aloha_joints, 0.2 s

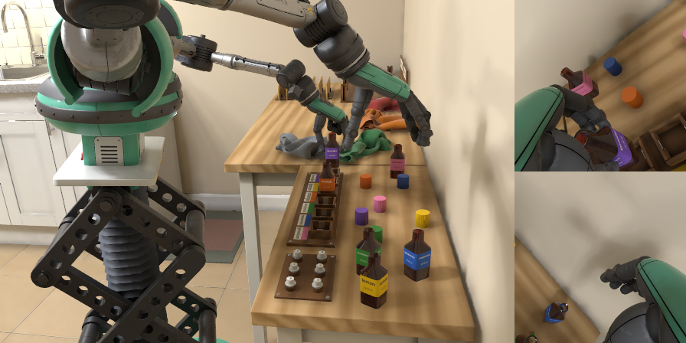R joints -10 115 16 127 77 -49 57, 467 -278 266, 0 0 -100, 100 0 0, 96, tips 15 -12 123, 21 106 124, 4 106 125, -13 107 122, -28 104 102. L joints 56 64 -68 115 46 -55 42, 495 203 97, 0 0 -100, -96 27 0, 29, tips 15 -25 124, 24 -69 125, 6 -69 125, -11 -42 56, -22 -42 51. Torso joints 263. Camera 199 -1050 524, 7 93 -35, 99 -10 -7
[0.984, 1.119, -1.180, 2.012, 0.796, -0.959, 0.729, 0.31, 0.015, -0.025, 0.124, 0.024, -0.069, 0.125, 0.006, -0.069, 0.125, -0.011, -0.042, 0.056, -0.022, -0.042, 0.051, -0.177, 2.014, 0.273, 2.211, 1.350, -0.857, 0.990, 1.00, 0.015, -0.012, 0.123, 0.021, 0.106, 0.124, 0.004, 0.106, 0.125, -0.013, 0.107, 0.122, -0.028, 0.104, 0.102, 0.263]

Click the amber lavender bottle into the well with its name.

[0.975, 1.128, -1.186, 2.018, 0.803, -0.942, 0.706, 0.15, 0.019, -0.058, 0.111, 0.022, -0.052, 0.120, 0.005, -0.052, 0.118, -0.011, -0.043, 0.056, -0.022, -0.042, 0.051, -0.173, 2.013, 0.272, 2.213, 1.349, -0.859, 0.990, 1.00, 0.015, -0.012, 0.123, 0.021, 0.106, 0.124, 0.004, 0.106, 0.125, -0.013, 0.107, 0.122, -0.028, 0.104, 0.102, 0.263]
